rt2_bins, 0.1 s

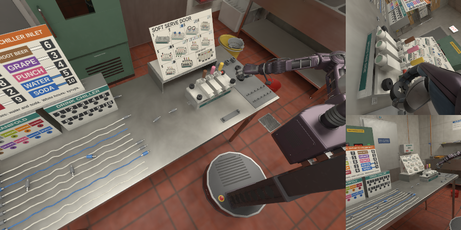R 511 4 970, 42 4 -91, 40 89 23, 34, tips 12 15 104, 20 61 105, 6 62 105, -9 35 47, -18 35 43. Base. Camera -60 638 1703, 48 -18 -86, -29 -96 4

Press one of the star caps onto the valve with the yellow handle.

0 122 134 129 122 110 137 195 128 128 128 128 128 128 128 128 128 128 128 128 128 128 128 128 128 128
